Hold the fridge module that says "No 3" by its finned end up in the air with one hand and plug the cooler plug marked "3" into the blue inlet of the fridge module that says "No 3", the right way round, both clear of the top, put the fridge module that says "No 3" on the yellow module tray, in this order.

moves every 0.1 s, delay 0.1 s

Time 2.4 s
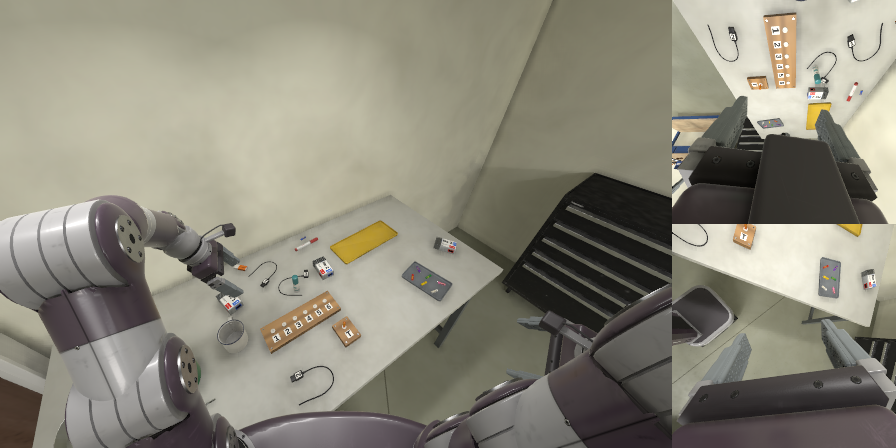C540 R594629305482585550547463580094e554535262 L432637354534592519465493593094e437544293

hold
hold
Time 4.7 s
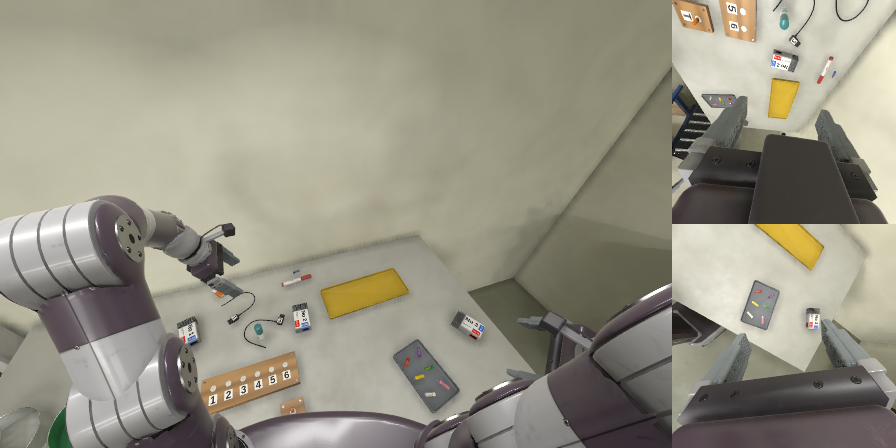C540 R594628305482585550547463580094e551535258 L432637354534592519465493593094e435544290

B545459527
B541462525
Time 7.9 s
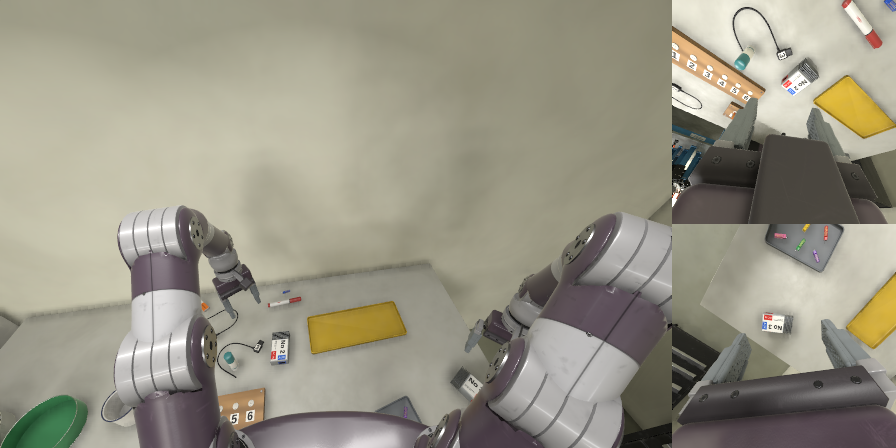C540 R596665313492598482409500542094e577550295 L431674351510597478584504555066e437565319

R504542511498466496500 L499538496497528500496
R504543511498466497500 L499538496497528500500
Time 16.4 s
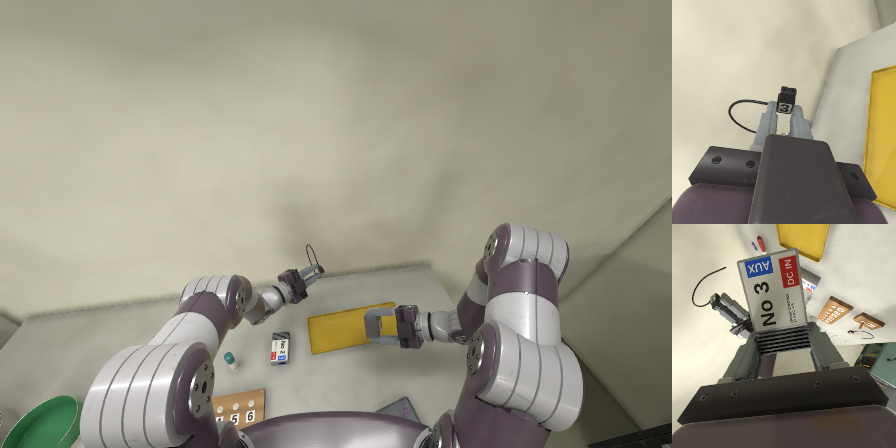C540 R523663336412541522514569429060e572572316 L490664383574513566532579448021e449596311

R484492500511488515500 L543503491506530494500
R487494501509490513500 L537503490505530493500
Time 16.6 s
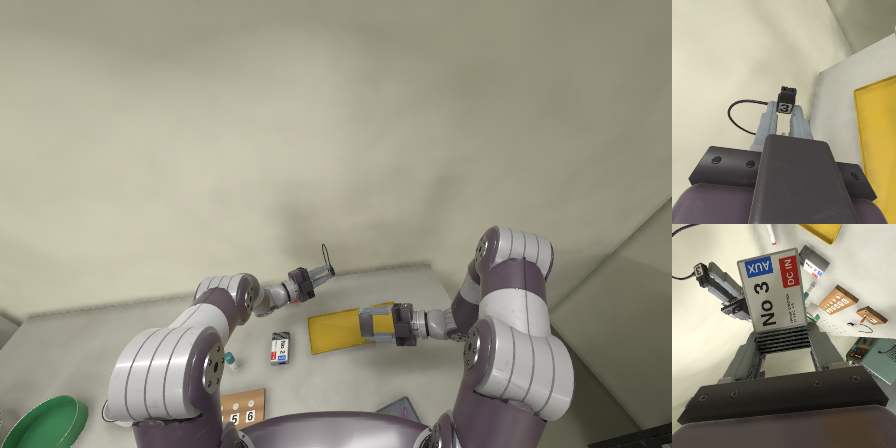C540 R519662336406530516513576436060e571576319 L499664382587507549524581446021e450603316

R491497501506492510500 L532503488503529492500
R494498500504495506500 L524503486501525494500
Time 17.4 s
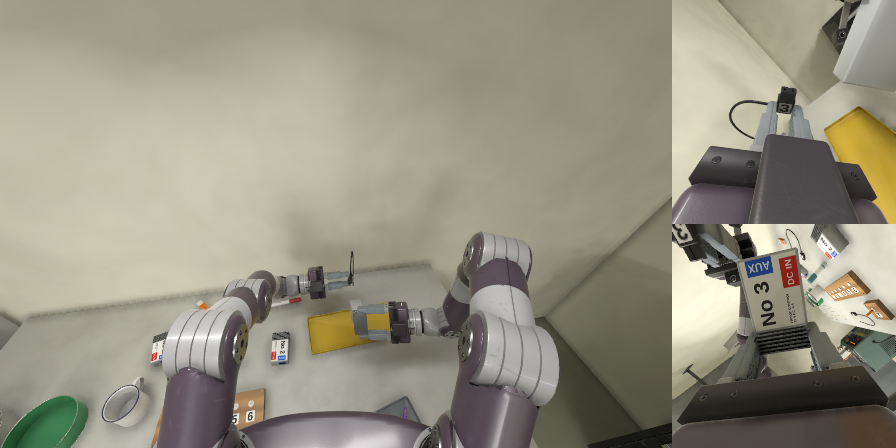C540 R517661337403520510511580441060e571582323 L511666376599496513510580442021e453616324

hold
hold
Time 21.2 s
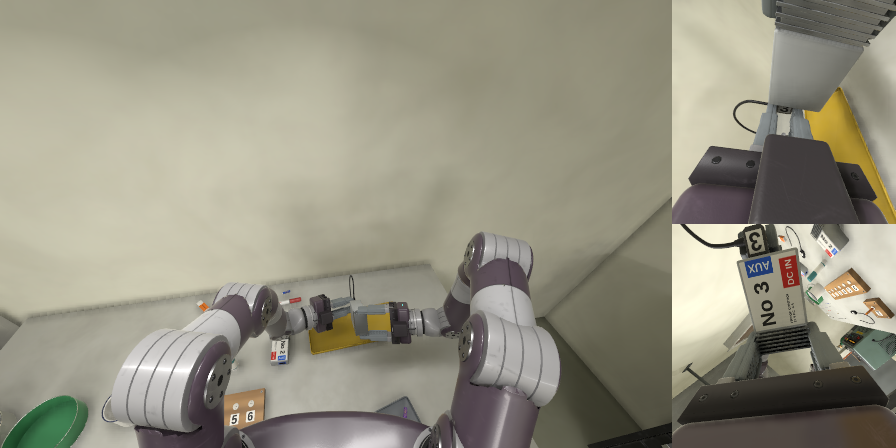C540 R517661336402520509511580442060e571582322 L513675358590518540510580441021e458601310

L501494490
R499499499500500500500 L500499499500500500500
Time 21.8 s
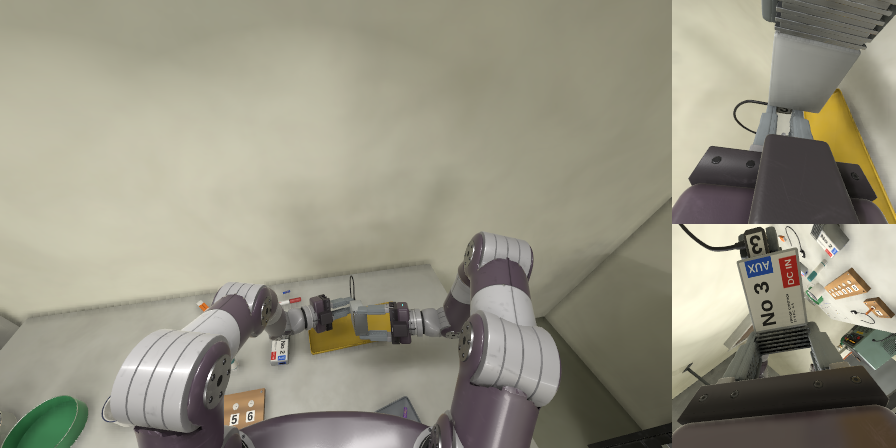C540 R517661336402520509511580441060e571581322 L513675358590518539510580441021e458601310

hold
hold
hold
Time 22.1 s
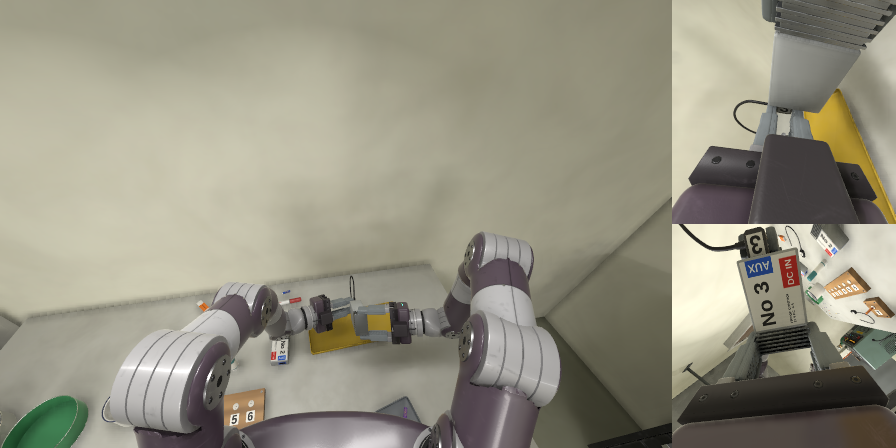C540 R517661336402520509511580441060e571581322 L513675358590518539510580441021e458601310

L500500500501502499500
L500500501
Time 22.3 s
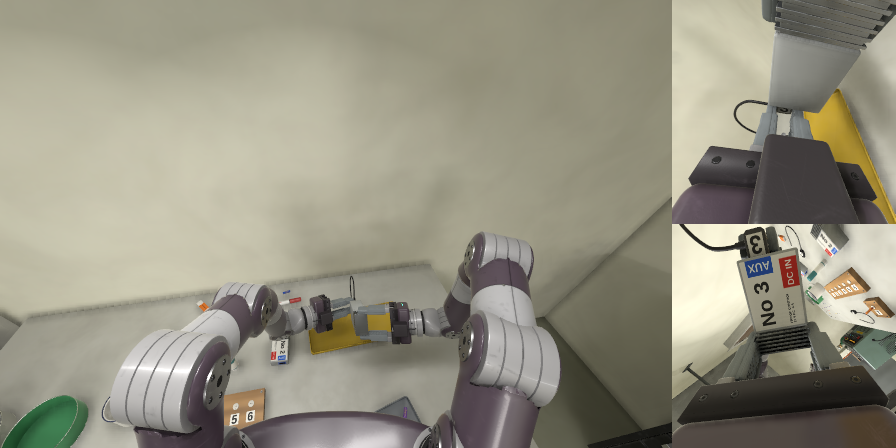C540 R517661336402520509511580441060e571581322 L514675358590518539510580441021e458601310

hold
L499500500
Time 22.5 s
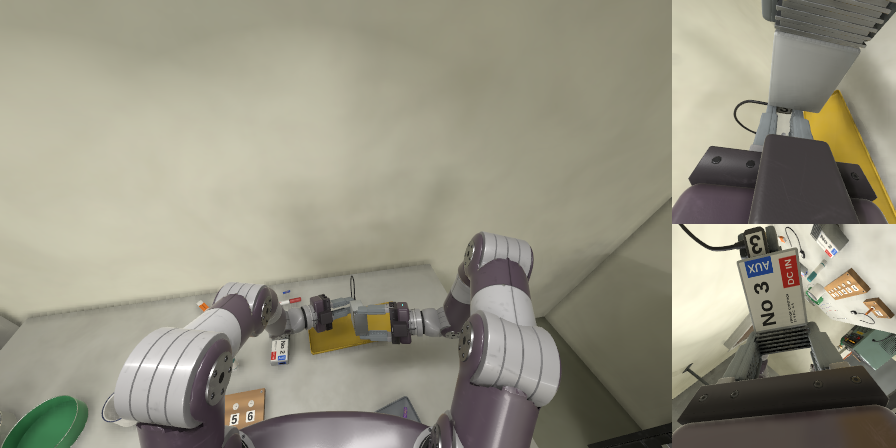C540 R517661336402520509511580441060e571581322 L514675358591517538510580441021e458602311

hold
hold
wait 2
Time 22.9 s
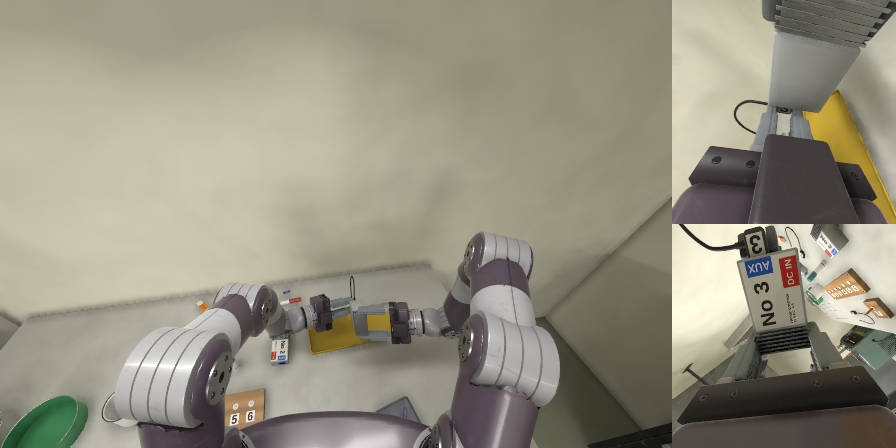C540 R517661336402520509511580441060e571582322 L514675358591516538510580441021e458602311

hold
L500499499
L500498498500499500522
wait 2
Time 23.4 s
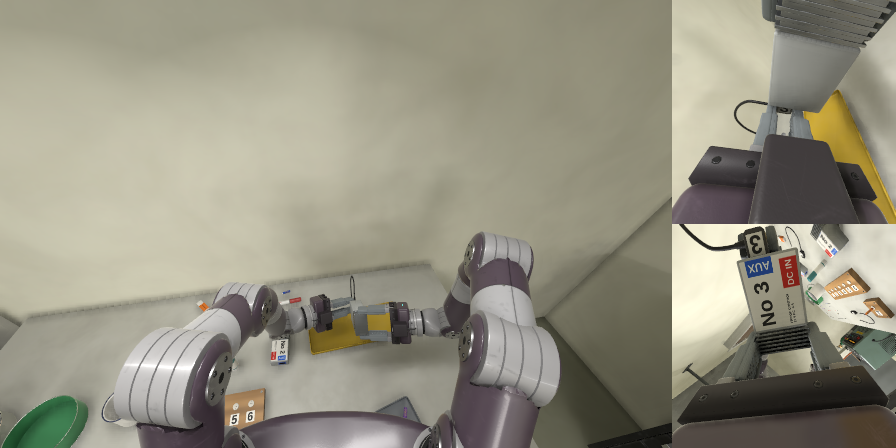C540 R517661336402520509511580441060e571582322 L514675358591517538510580441043e458601311

L499499499
R499499499501501499500 L498499498
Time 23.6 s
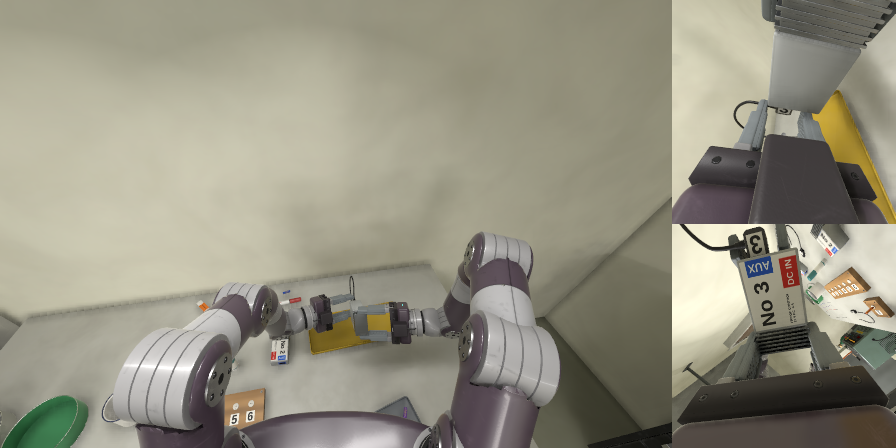C540 R517661336402519509511580441060e571582323 L514675358591517538510580441043e458601311

R500498499502503494500 L490499497
R500497499503506488500 L481499496
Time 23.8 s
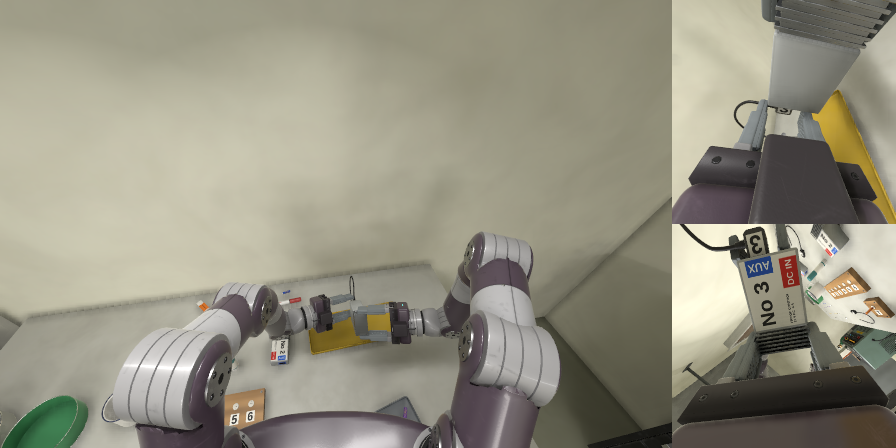C540 R517661336403521510511581442060e570579321 L513675358591517538510580441043e457601310

R500498500504509481500 L471499494
R499498500505510475500 L463499491
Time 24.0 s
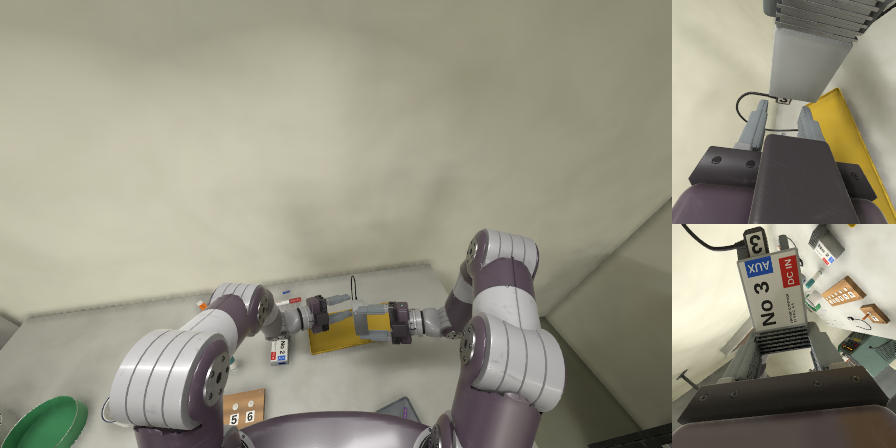C540 R517660336406531516517580443060e568572317 L508675357591517538510580441043e453601310

R499499502505508473500 L452500488500500501500
R498501505505506472500 L443501485
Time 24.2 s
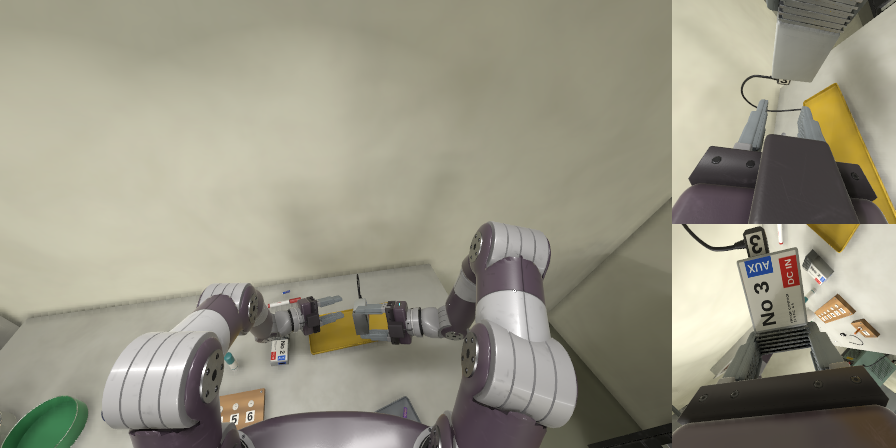C540 R517660337415547524528578444060e562563311 L500675355591517538510580441043e447600310

R497505508504504472500 L438500484500499500500
R497507510504503471500 L438500483
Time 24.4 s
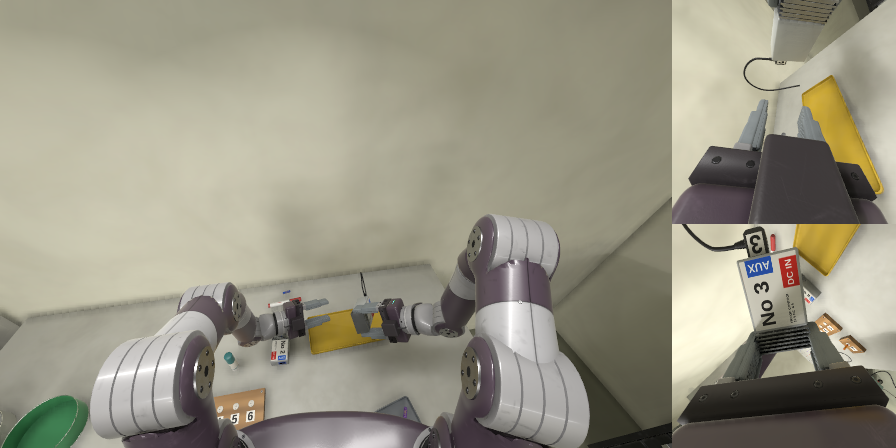C540 R517661338424559528537574445060e558559308 L491675353591517539510580441043e442600309

R496511514504504471500 L439500483
R496514517503505471500 L441500483500500501500
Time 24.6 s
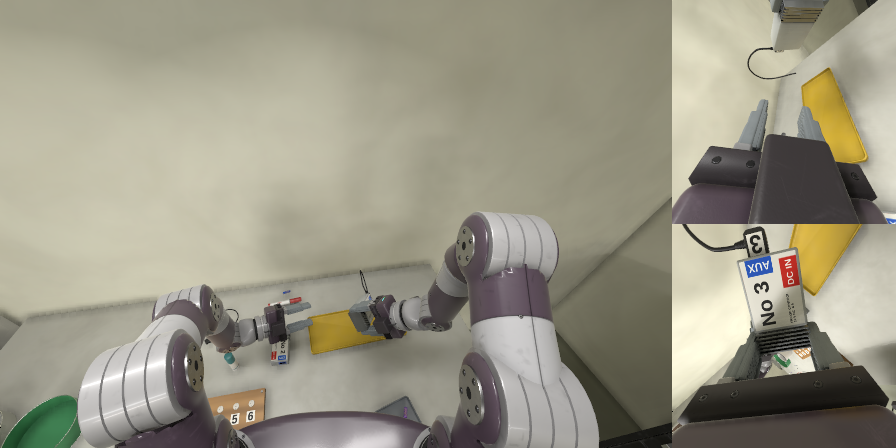C540 R517663341444576533554564445060e547553301 L474675348590517540511580441043e429600305

R494519520501507472500 L452500486
R493523523499509473500 L466500489
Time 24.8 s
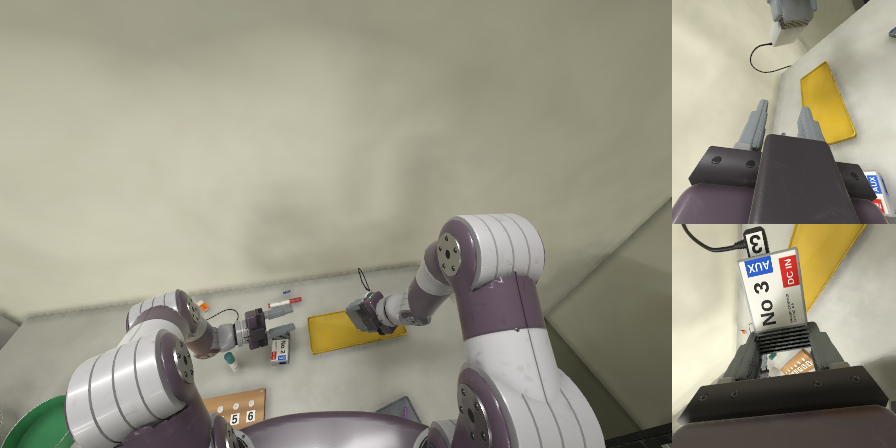C540 R516667345462585536564552443060e540554300 L462675345590517540511580442043e422601302

R492530522496512475500 L483500494
R492533519493516478500
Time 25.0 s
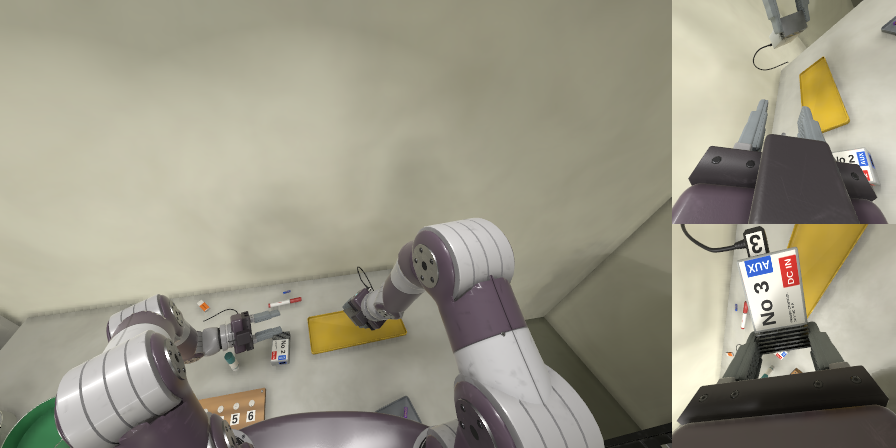C540 R514673351482592536568538437060e533561300 L456675343590517540511580442043e419601301

R493534516491518482500
R494535516489520484500
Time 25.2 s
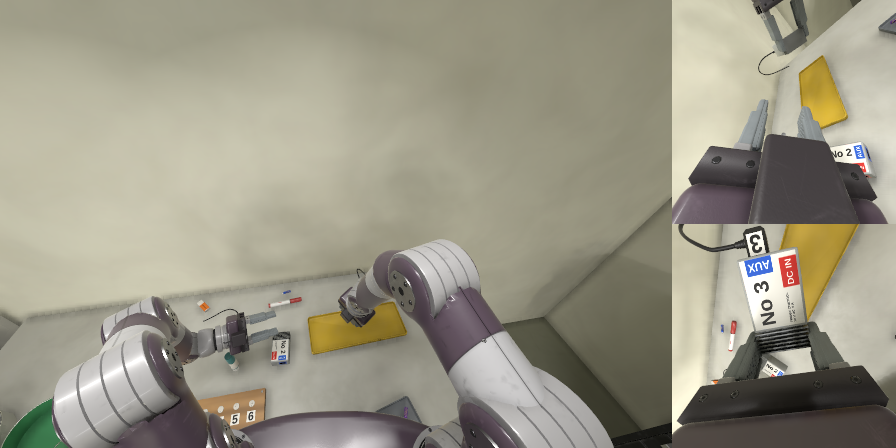C540 R512680354501595530564523427060e527572301 L456675343590517540510580441043e419601301

R494540515488519488500
R493545513490516492500
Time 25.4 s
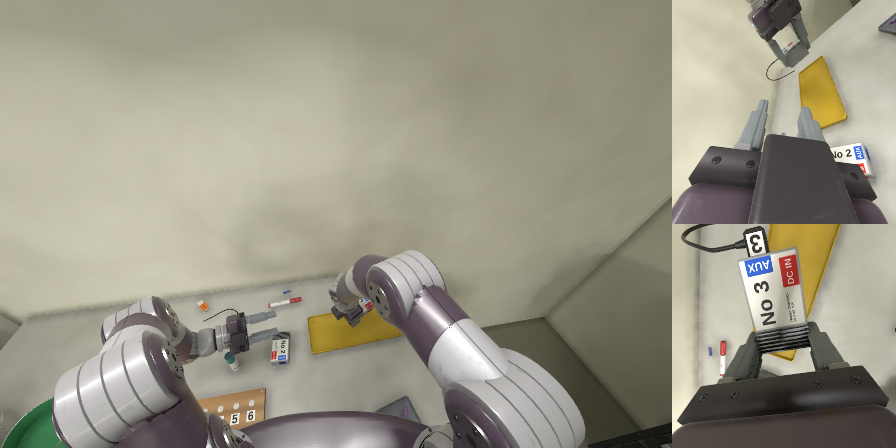C540 R510688357515597520554509416060e521581310 L456675343590517540510580441043e419601301

R494551511495509496500e480549531 L500499499500500500500
R496555508e485548525
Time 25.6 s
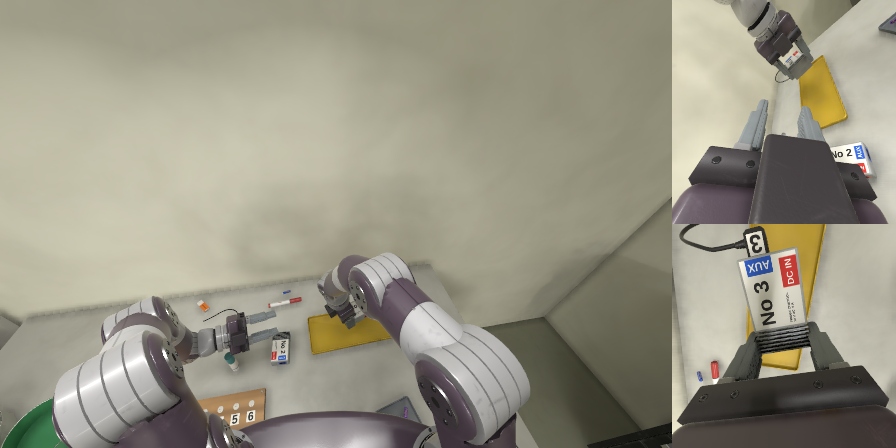C540 R509698359521597510545499411060e517592316 L456675343590517540510580441043e419601300

R499548505501500500500
R500536502 L502499498
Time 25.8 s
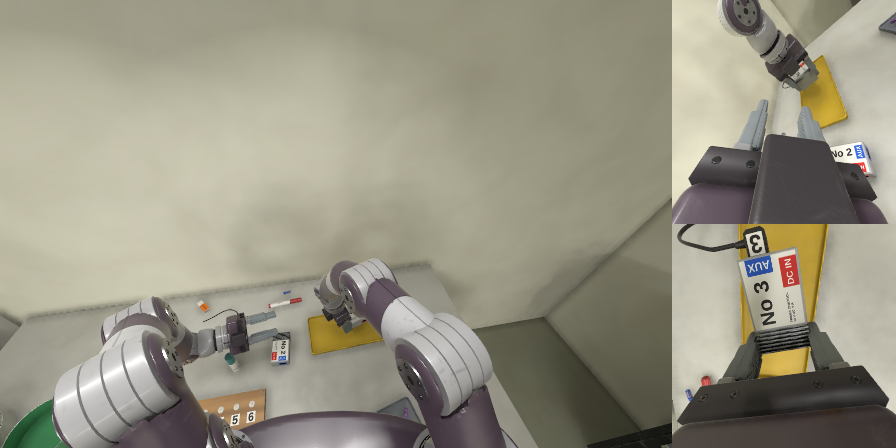C540 R508710361522597509544498410060e515601319 L456675343590518540510580441043e419601300

R501518501
R501506501
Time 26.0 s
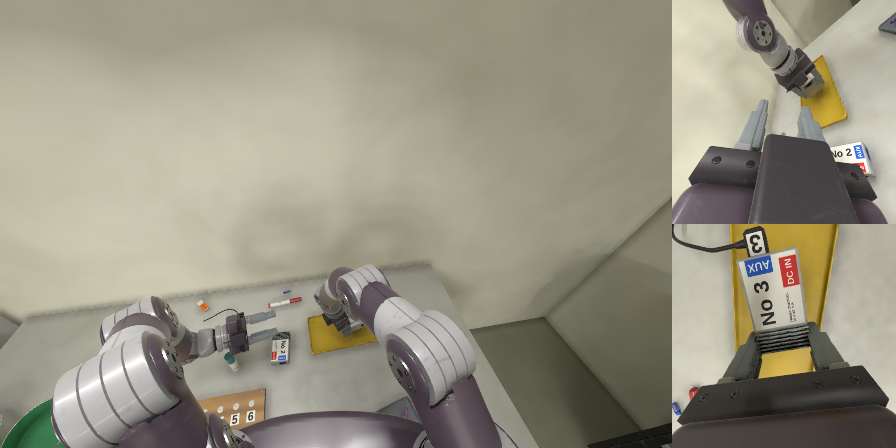C540 R508716361522597509544498410060e514605320 L456675343590518540510580441043e419601300

hold
hold
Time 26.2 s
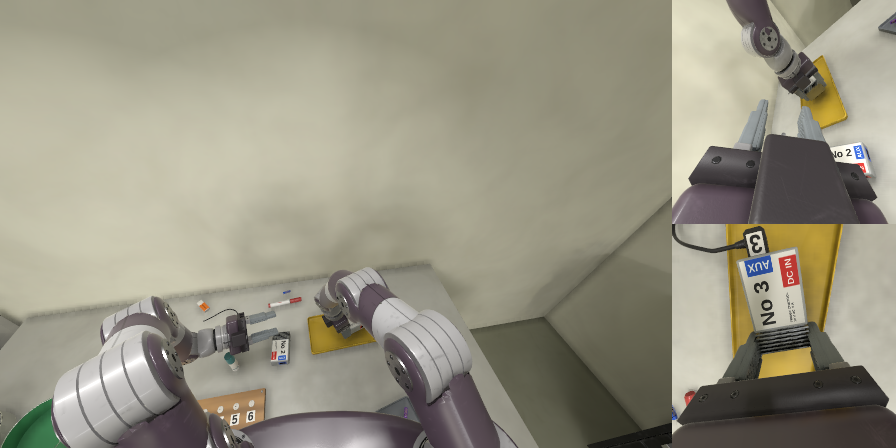C540 R508717362522597510544499410060e514605320 L456675343590517540510580441043e419601301

hold
hold
R502500500 L502499499
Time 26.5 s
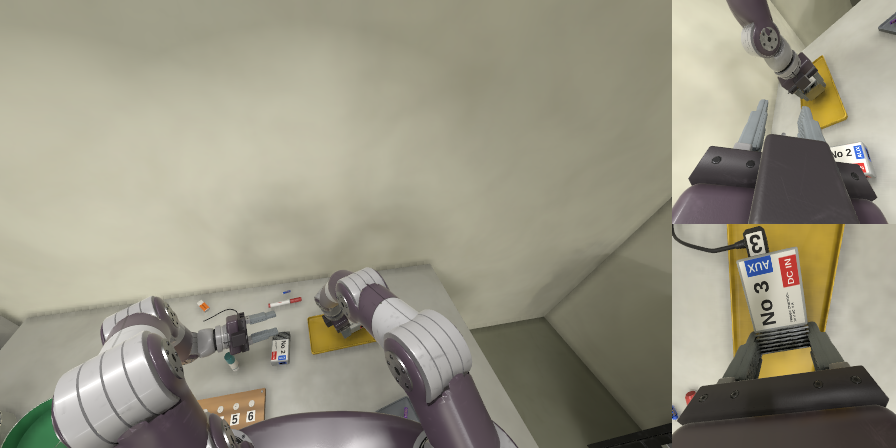C540 R508717362522597510544499410060e514605320 L456675343590517540510580441043e419601301

hold
L502499499
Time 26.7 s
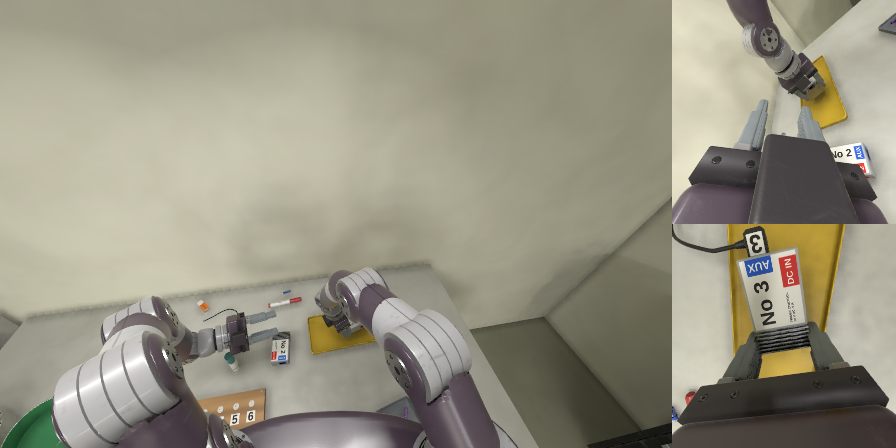C540 R508717362522597510544499410060e514605320 L456675343590517540510580441043e419601301

hold
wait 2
R501503501
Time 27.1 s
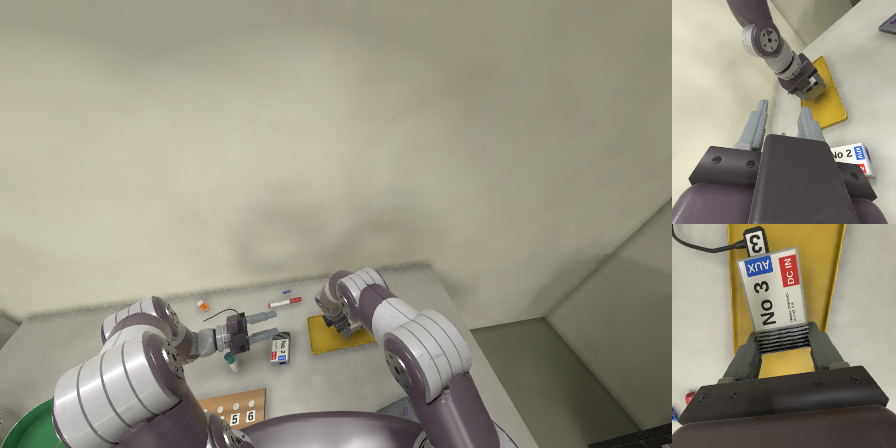C540 R508717362522597510544499410060e514605320 L456675343590517540510580441043e419601301

R501508502501500499500
R501510501
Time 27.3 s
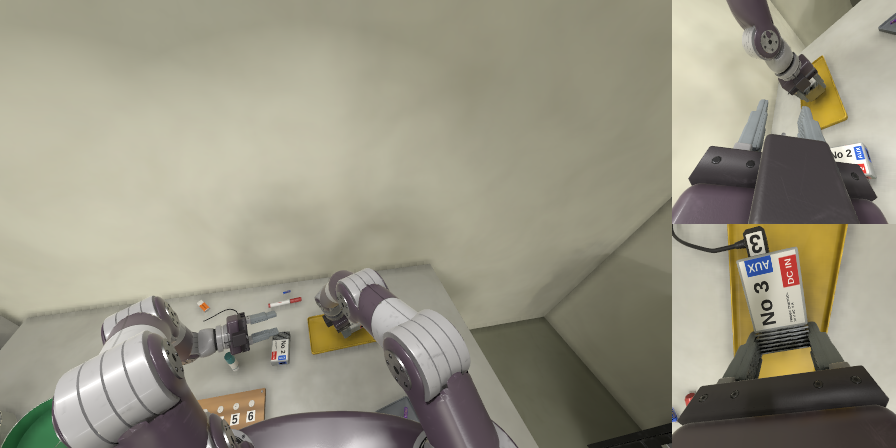C540 R508719363523597510544499410060e514607321 L456675343590517540510580441043e419601301

R500508500
R501506499
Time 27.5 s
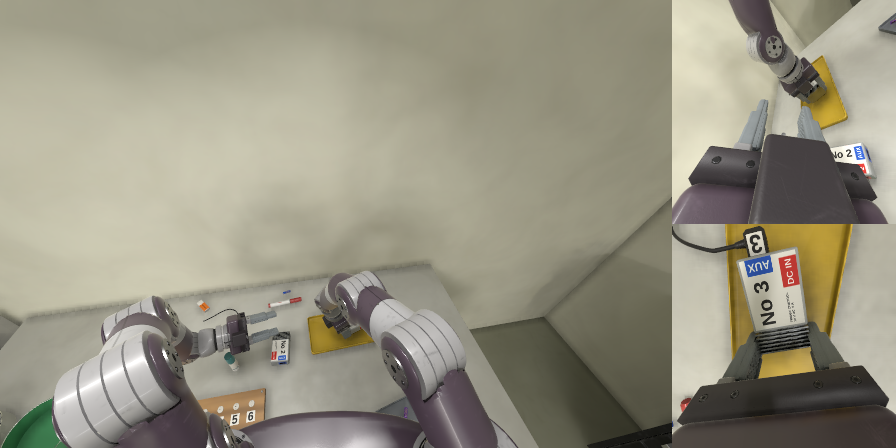C540 R508721363523597510544499410060e514609321 L456675343590517540510580441043e419601301

R501503499
hold
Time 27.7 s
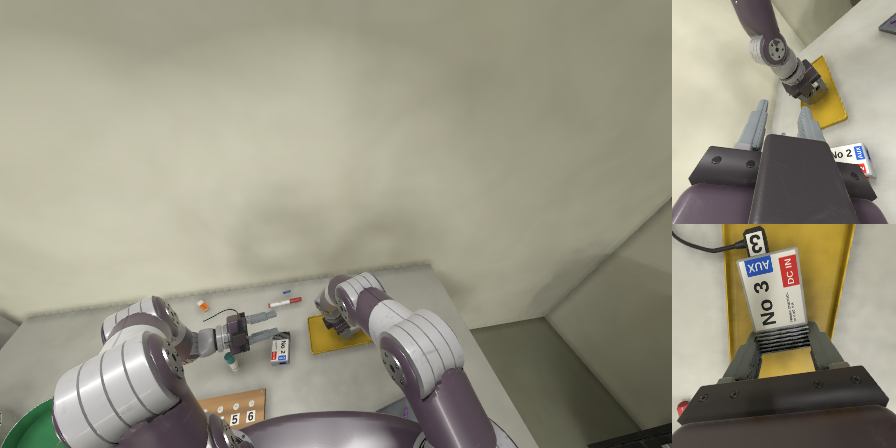C540 R508723363523597511544499410060e514610321 L456675343590517540510580441043e419601301

R501499499
R501499499
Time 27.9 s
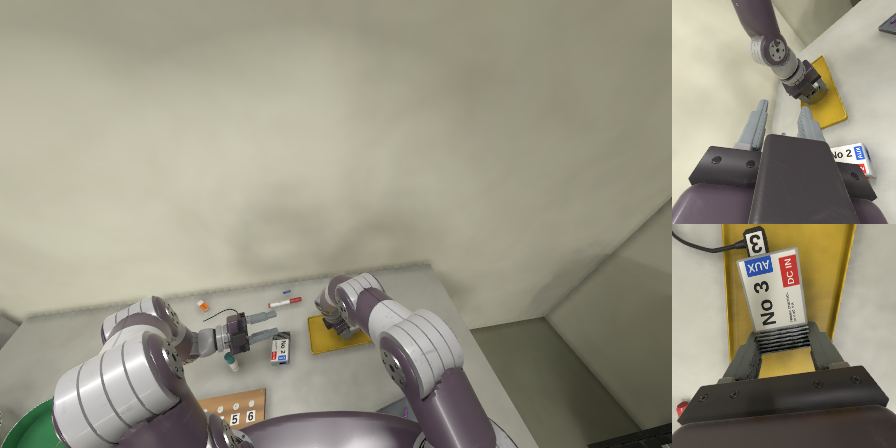C540 R508723363523597511544499410060e514610321 L456675343590517540510580441043e419601301

hold
hold
R501499499499500500500
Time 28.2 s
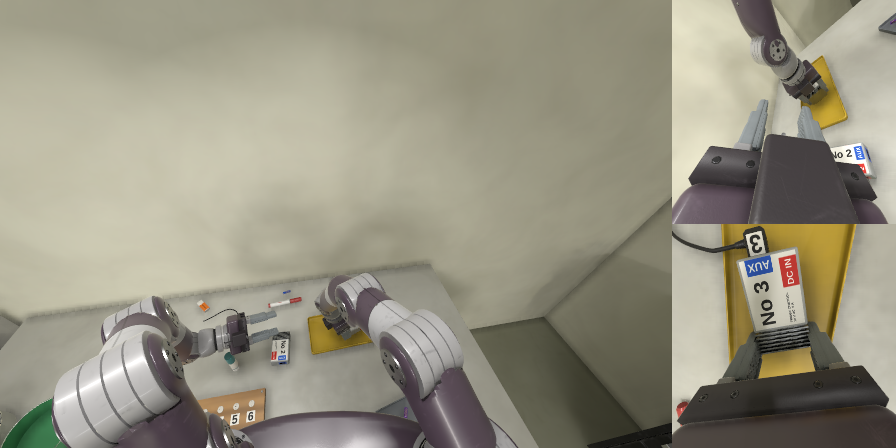C540 R508723363523597511544500410060e514610321 L456675343590517540510580441043e419601301

R500500499
R500503499
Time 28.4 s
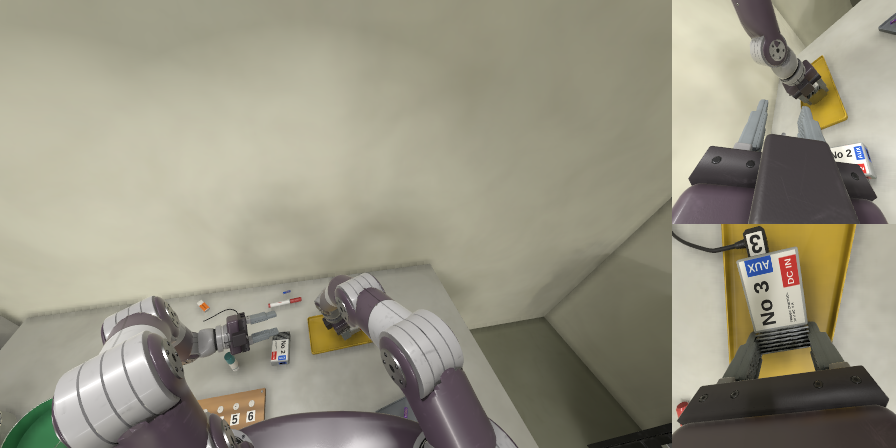C540 R508723363523597510544499410060e514611321 L456675343590517540510580441043e419601301

R501505498
R501498498
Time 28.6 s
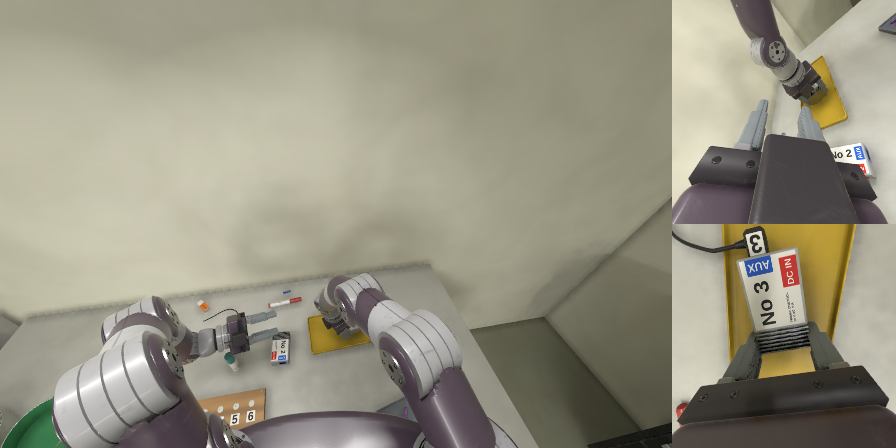C540 R508723364523597511544499410060e514611322 L456675343590517540510580441043e419601301

hold
hold
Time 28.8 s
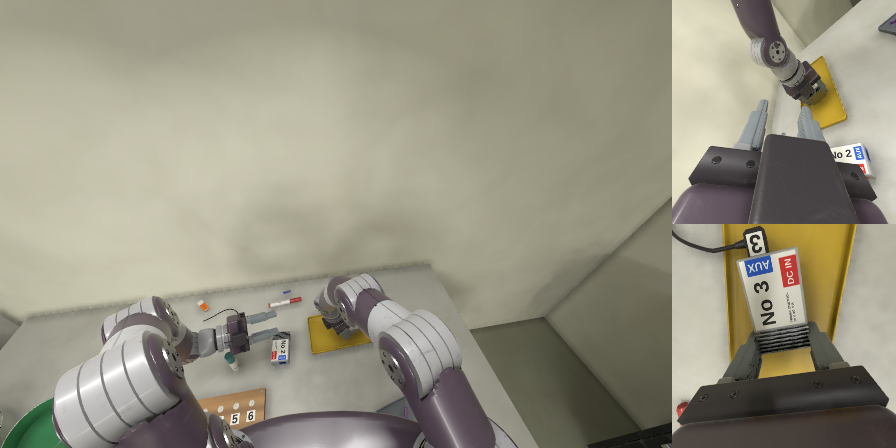C540 R508722363523597510545499410060e514611322 L456675343590517540510580441043e419601301

hold
hold
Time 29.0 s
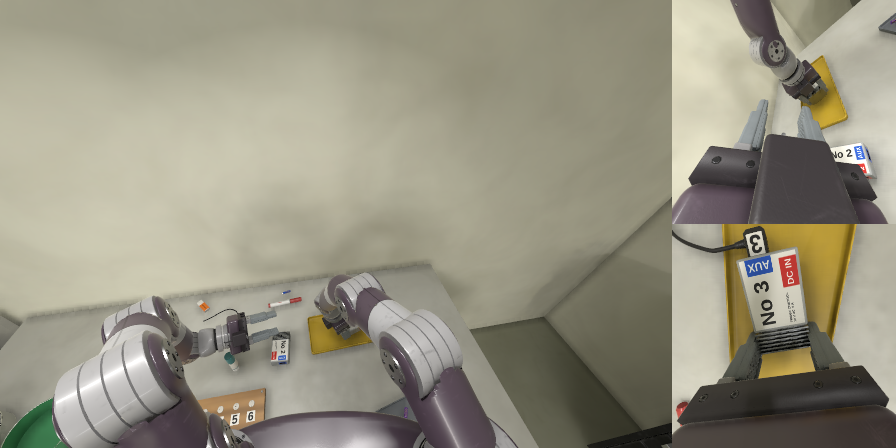C540 R508723363523597510544499410060e514611321 L456675343590517540510580441043e419601300

hold
R501500499500500500516
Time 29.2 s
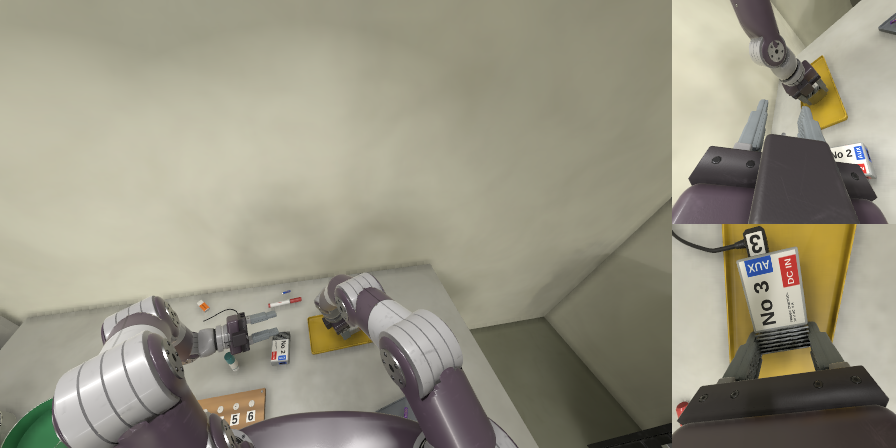C540 R508723363523597510544499410060e514611321 L456675343590517540510580441043e419601301

hold
hold
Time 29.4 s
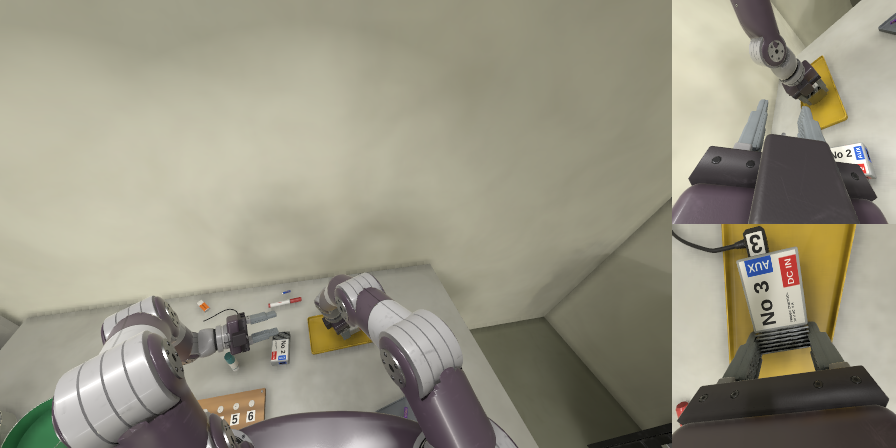C540 R508723363523597510544499410075e514611322 L456675343590517540510580441043e419601301

hold
R501495498
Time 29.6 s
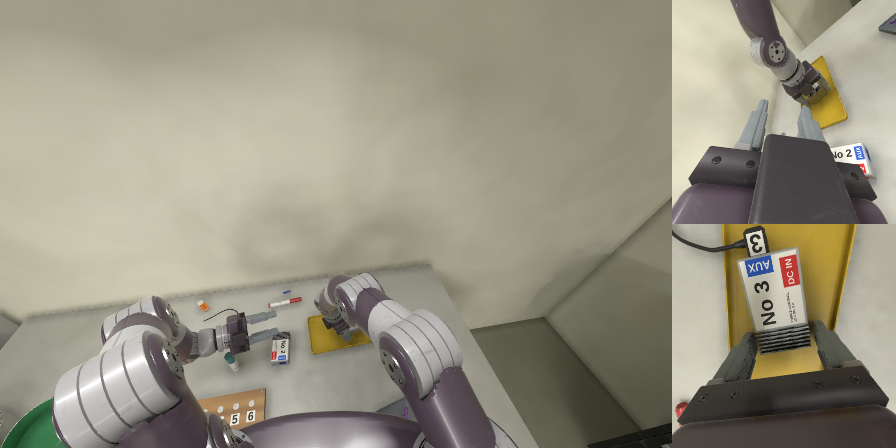C540 R508723363523597510544499410076e514611321 L456675343590517540510580441043e419601301

R500484496
R499471494
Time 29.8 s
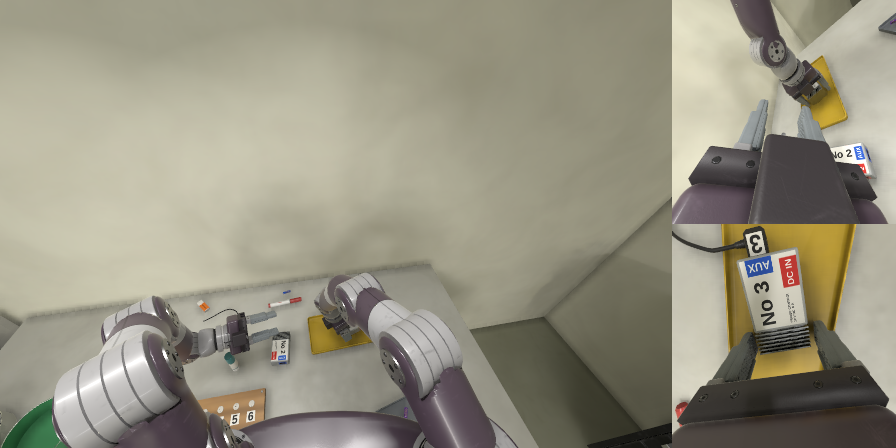C540 R508722363523597510544499410076e514610321 L456675343590517540510580441043e419601301

R499461491
R501456486
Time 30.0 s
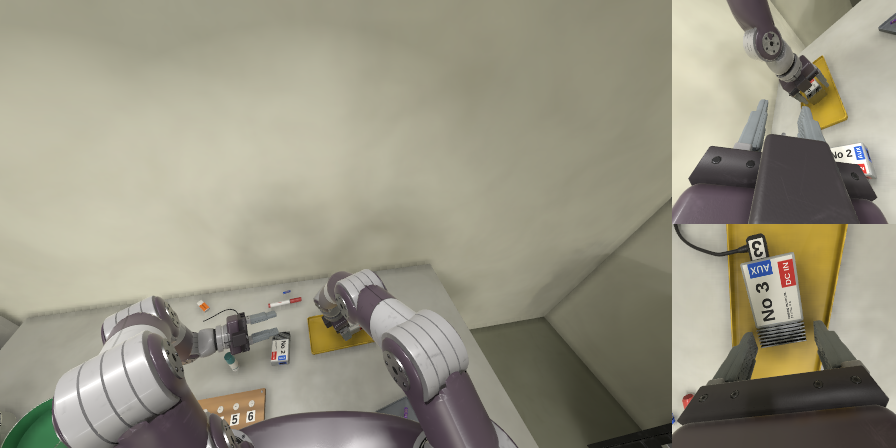C540 R507715361523597510545499410076e514601319 L456675343590517540510580441043e419601301

R503455481
R505461478499500500500
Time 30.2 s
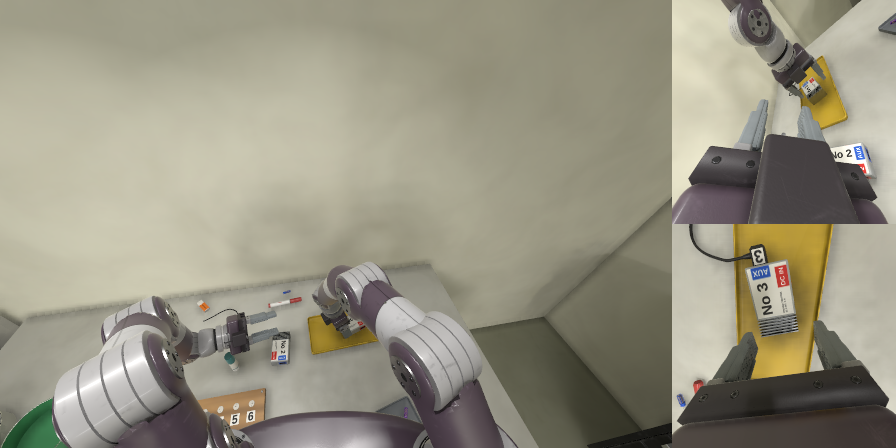C540 R507705358523597511545499411076e515591315 L456675343590517540510580441043e419601301

R505471480
R504481485
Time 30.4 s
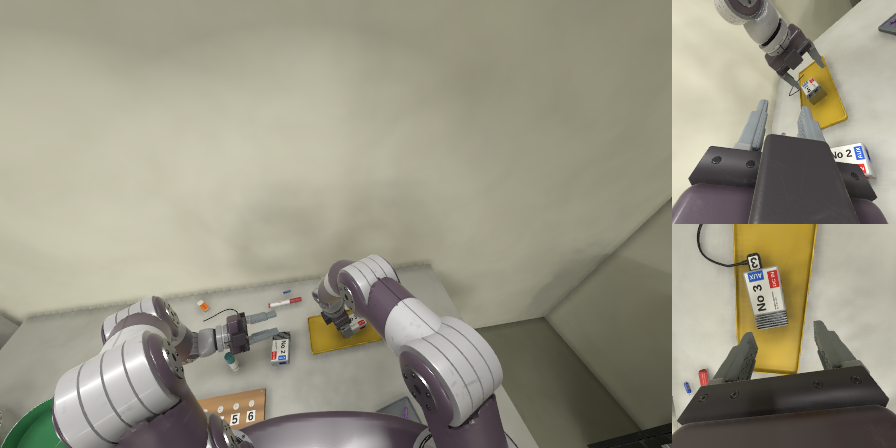C540 R508699355522597511545500411076e516587314 L456675343590517540510580441043e419601301

R503491491
R502497497
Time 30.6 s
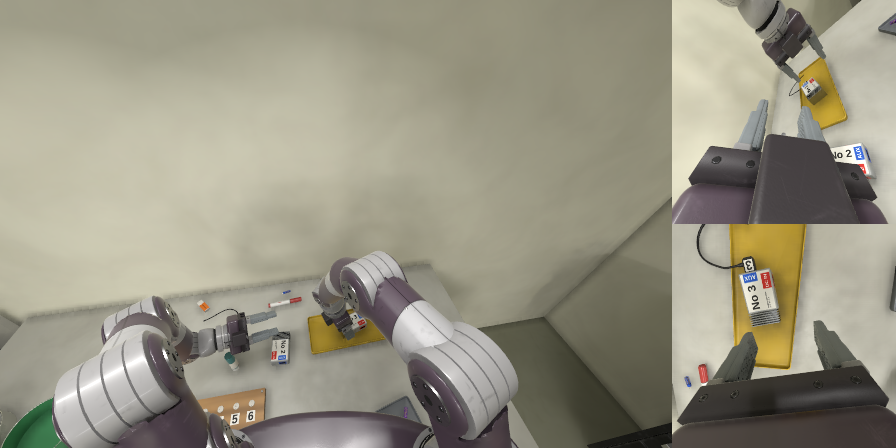C540 R508695352522597511545499411076e516583311 L456675343590517540510580441043e419601301

hold
hold
